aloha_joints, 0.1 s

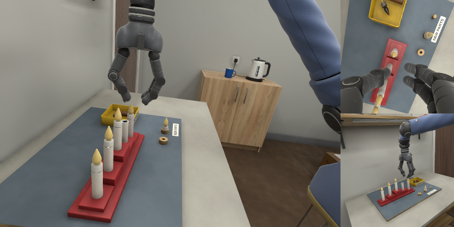R joints 142 16 -132 88 -68 50 -37, 804 -103 1028, 0 1 -100, -98 -18 0, 27, tips 0 -25 177, 15 24 178, -15 24 178. Torso joints 403. Camera 738 411 1198, -5 -92 -38, -99 1 12
[2.480, 0.275, -2.309, 1.543, -1.187, 0.869, -0.640, 0.18, 0.000, -0.025, 0.177, 0.015, 0.024, 0.178, -0.015, 0.024, 0.178, 0.403]

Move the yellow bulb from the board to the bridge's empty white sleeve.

[2.528, 0.347, -2.329, 1.644, -1.184, 0.851, -0.970, 0.18, 0.000, -0.025, 0.177, 0.015, 0.024, 0.178, -0.015, 0.025, 0.178, 0.404]
